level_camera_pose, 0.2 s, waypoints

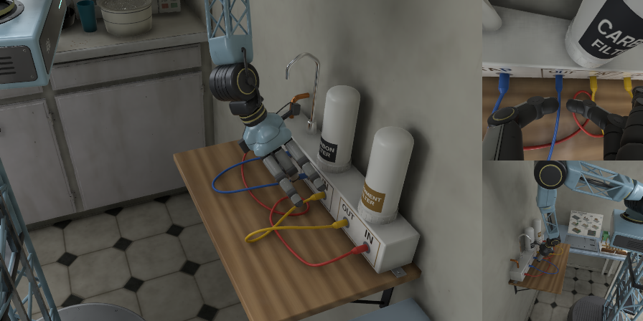R 119 716 907, 48 88 -4, 30 -20 -93, 11, tips 0 -18 158, 30 122 159, 0 16 159, -30 121 160. Camera 1649, 0 60 80, 100 0 0
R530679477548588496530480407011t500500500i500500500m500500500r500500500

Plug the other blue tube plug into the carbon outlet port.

R525671475552585499530480407015t500497500i500501499m500503501r500504497
